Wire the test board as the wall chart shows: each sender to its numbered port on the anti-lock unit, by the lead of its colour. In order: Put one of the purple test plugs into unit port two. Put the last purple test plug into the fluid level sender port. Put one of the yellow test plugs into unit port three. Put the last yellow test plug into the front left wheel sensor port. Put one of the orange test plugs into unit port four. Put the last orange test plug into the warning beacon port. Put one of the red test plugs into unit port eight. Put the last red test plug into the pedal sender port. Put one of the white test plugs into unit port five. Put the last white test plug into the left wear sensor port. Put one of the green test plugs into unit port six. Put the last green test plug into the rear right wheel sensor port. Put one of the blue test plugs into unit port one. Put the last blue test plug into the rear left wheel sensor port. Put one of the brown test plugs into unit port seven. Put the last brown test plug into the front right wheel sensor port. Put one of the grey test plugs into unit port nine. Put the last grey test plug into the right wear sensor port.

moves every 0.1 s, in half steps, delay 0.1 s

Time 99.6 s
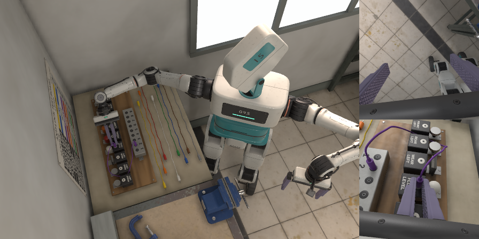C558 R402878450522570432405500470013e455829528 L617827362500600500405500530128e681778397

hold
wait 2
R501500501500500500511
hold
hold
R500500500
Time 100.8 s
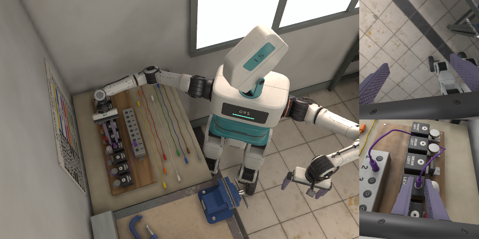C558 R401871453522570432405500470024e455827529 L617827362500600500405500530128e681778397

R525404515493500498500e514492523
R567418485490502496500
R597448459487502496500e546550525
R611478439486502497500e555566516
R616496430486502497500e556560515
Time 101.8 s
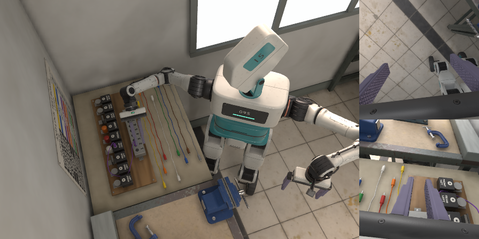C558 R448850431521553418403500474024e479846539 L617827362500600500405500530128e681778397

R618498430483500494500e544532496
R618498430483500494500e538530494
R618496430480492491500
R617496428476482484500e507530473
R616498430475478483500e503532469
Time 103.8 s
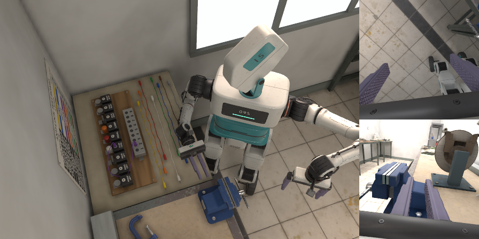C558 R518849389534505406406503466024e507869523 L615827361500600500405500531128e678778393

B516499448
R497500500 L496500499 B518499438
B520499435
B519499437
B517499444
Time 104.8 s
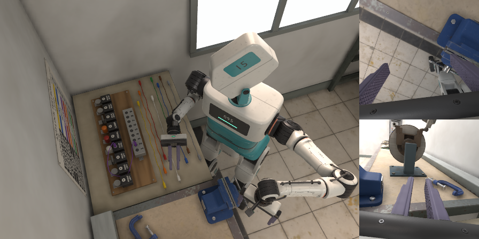C558 R484850400502505400400503498024e518869530 L566827341500600500421500561128e639778352

B500500482
L494500500 B500500473
B500500465
B500500458
B501500452
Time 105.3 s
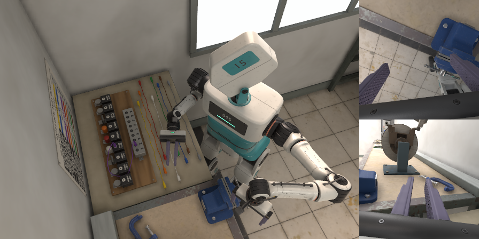C558 R478849409492505400400503508024e526869535 L555827342500600500427500568128e626778345

B500500445
R499500501 B500500439
L499500501 B500500434
B500500430
B500500427
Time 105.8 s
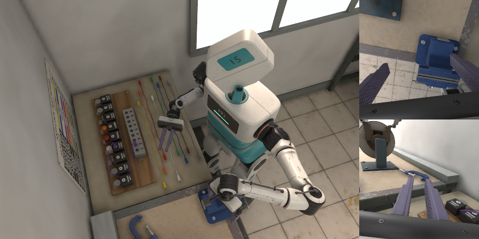C558 R467849431470505405405503530024e543869544 L527827349500600500444500583128e595777335

B500500423
B500500421
B500500419
B500500418
B500500418
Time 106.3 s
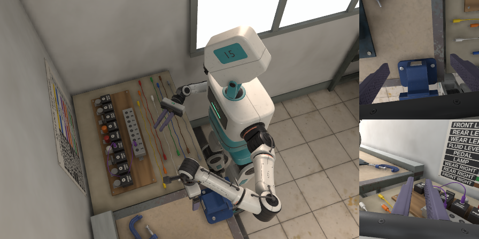C558 R461849462443505418418503557024e567869548 L494827366500600500472500596128e554777333

B500500419
B500500420
B500500422
B500500426
B500500430
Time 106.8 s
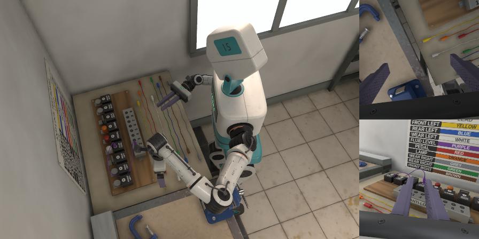C558 R465849495421505439439503579024e592869545 L467827394500600500502500600128e515777344

B500500434
B500500438
B500500444
B500500451
B500500458
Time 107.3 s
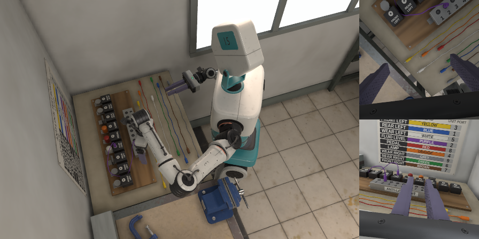C558 R475849519409505460460503591024e609869537 L453827420500600500525500597128e488777359

B500500464
R500500497 L500500497 B500500471
B500500479
B500500488
R499500499 L501500499 B499500495
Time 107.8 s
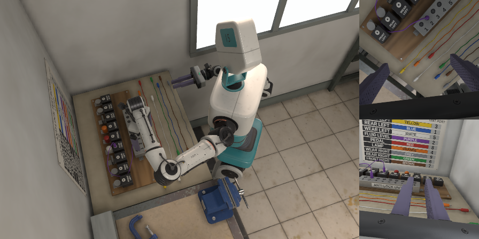C558 R481849529405505470470503595024e616869533 L448827433500600500536500593128e478778367

B491500499
B477500500
B462500500
B451500500
B445500499
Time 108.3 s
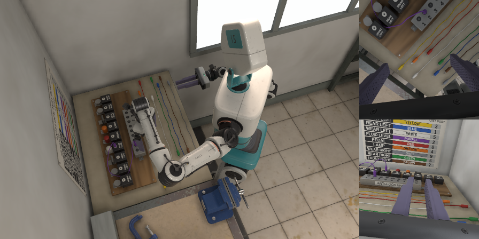C558 R492849524405505471471503596024e629869527 L459827429500600500537500593128e492778362

B446500499
B453500499
B465500500
B481500500
B495500502
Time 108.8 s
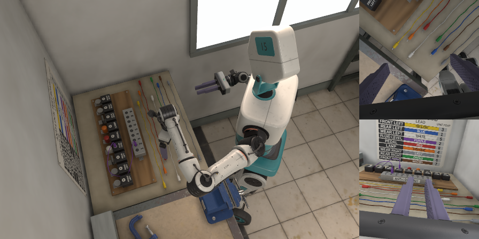C558 R516849515404505471471503596024e650869519 L483827420500600500537500593128e513778353

B501500509
B502500520
B500500531
B499500541
R499500499 L500500497 B499500550
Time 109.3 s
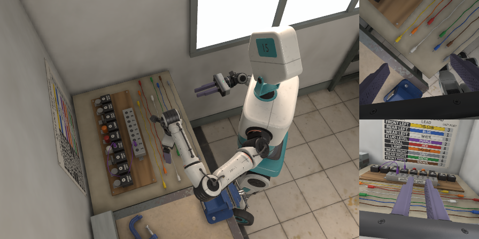C558 R512849509407505464464503593024e644869523 L485827412500600500530500595128e522778346

B500500558
B500500564
B500500570
B500500574
R501500499 L501500499 B500500577
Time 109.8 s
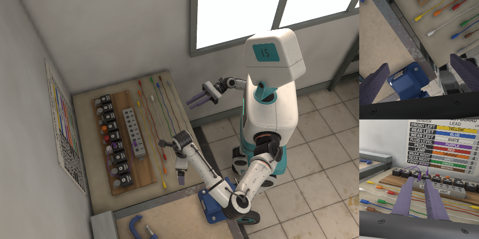C558 R501849485418505443443503582024e625869531 L498827384500600500506500600128e551778329

B500500578
B500500577
B500500575
B500500571
B500500566
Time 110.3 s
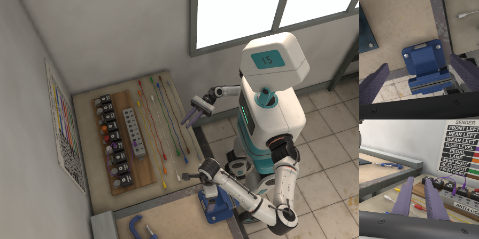C558 R496849454438505421422503562024e602869534 L523827357500600500477500597128e589778319

B500500559
B500500551
R499500501 L499500501 B500500542
B500500533
L499500501 B500500522
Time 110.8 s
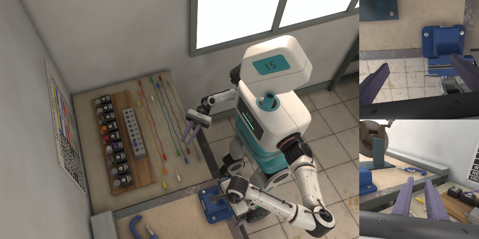C558 R498849433455505411411503545024e587869532 L544827343500600500458500591128e614778319

R500500503 B500500511
L499500501
hold
hold
hold
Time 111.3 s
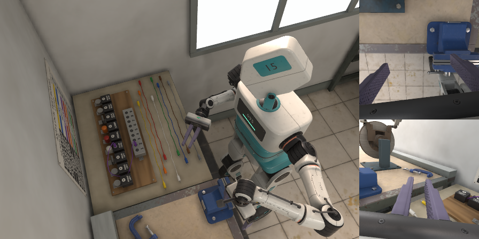C558 R498849430458505410410503542024e585869532 L547827341500600500456500590128e616778319

R486502520508498500497
R468506542518494499500
R452512560531492498500
R441514571541492496500
R437512578547490496500e379460565
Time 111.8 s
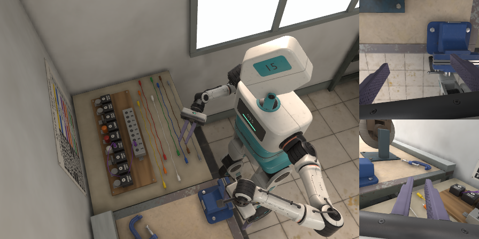C558 R490851440462521410408496538021e568866544 L547827341500600500456500590128e616778319

R437512581551488498500
R435514580554488498500
R438512577554488498500
R439512575555488497500
R441512574555488497500
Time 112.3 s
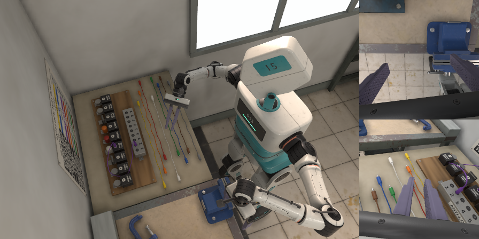C558 R473855462473563427404484521021e535844559 L547827341500600500456500590128e616778319

R442512570552490497500e415400513
R445512567548490498500e429428493
R448512567550490499500e434458472
R447512568551488498500e434480455
R444512568551488498500e434492441
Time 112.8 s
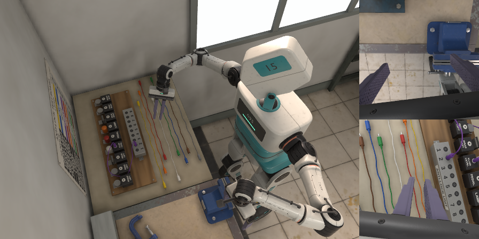C558 R458858481481591464402481502021e515827555 L547827341500600500456500590128e616778319

R441512568554488498500e440484444
R439514573557488498500e446464452
R437514575557488498500e453460457
R437522578555486499500e462474458
R438538577552486499500
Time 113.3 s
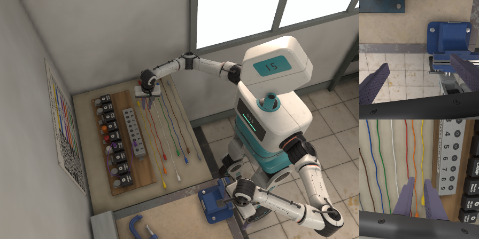C558 R441862502487598511402489482021e501819542 L547827341500600500456500590128e616778319

R449552566548488501500
R465564548542490501500
R478564529531492500500
R488558517518494502500
R494542508507496502500
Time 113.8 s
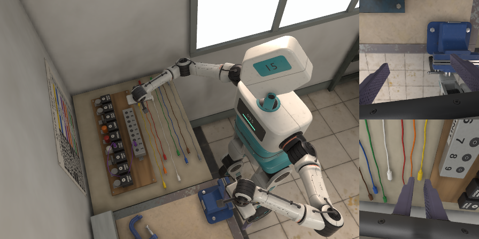C558 R431877517486588546404500471021e498823534 L547827341500600500456500590128e616778319

R499520501
R500506497501498501500
hold
R500500497
R496506507
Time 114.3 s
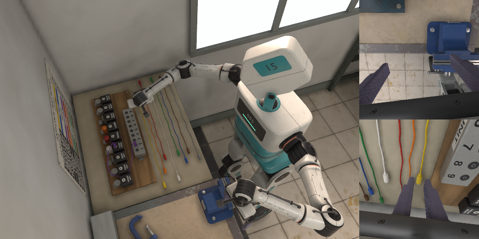C558 R431881517485586548405500470021e498824534 L547827341500600500456500590128e616778319

R490518524
R485528537
R485534539
R490534532499498501500
R494530520
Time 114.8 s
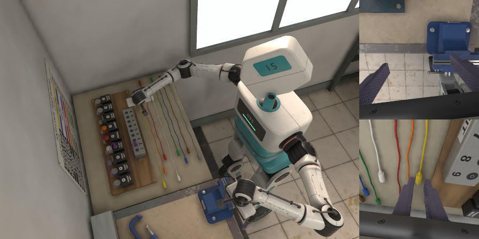C558 R428887525485586548405500470021e500826536 L547827341500600500456500590128e616778319

R496524510
R499520501
R500514500
hold
hold
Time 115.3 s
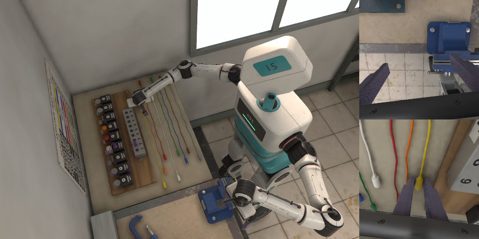C558 R428893527484587547405499469021e501827536 L547827341500600500456500590128e616778319

hold
R500500500499500499479
hold
R499500499500500500500
hold
hold
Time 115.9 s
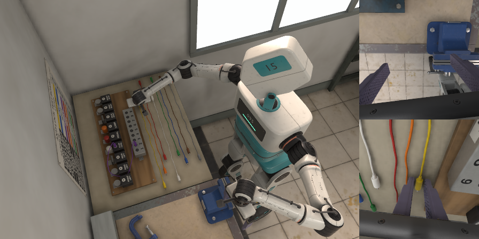C558 R427893527484587547405500469013e501827536 L547827341500600500456500590128e616778319

hold
R501484499
R503458494499502501500
R504432490490508504500
R504414487474516508500
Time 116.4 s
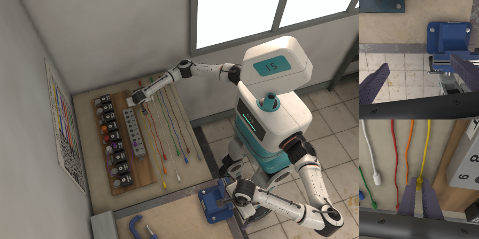C558 R428886526484587546405498470013e501824538 L547827341500600500456500590128e616778319

R505406482463524514500
R505408473457530516500
R504420455454530516500
R501434438452530516500e511482523
R500452425452532516500e512488521
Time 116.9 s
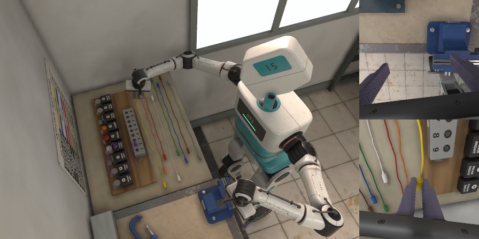C558 R429863517478596516402478499013e504817547 L547827341500600500456500590128e616778319

R498466418450532518500e517504520
R498476415452532519500e521510522
R497480414452532519500
R496480415450532518500
R497480414450530518500
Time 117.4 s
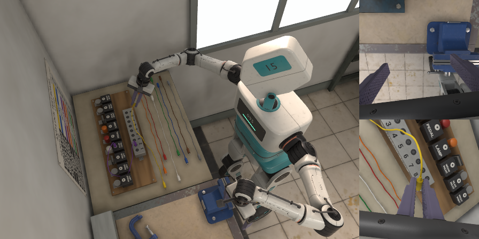C558 R428854494461590482413471540013e510819553 L547827341500600500456500590128e616778319

R499480412452530519500
R497478411452532519500
R497484408452530519500
R497496405452530519500
R498524415453530518500
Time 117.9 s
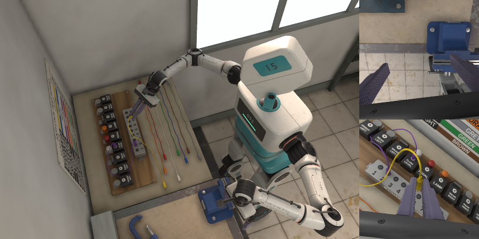C558 R428850470438567460435484574013e513828553 L547827341500600500456500590128e616778319

R498560438457528516500
R501580463467520512500
R502580487
R500568500
R500552500
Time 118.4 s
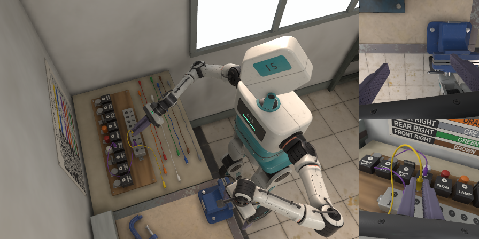C558 R428867458424549456450500587013e522845548 L547827341500600500456500590128e616778319

R500534500
R501516501
hold
R500500500
hold
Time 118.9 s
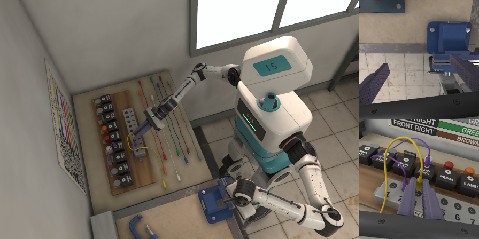C558 R428873458424549456450500587013e523847548 L547827341500600500456500590128e616778319

hold
R499504501
R497510503
R499514501
R501516501
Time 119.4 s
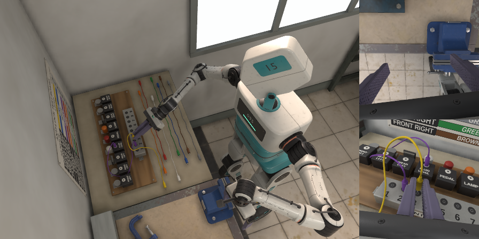C558 R427874458424549456450500587013e523847548 L547827341500600500456500590128e616778319

R501518501
R500522500
R501530501503500494500
R503538500504500493500
R504544501504500490500
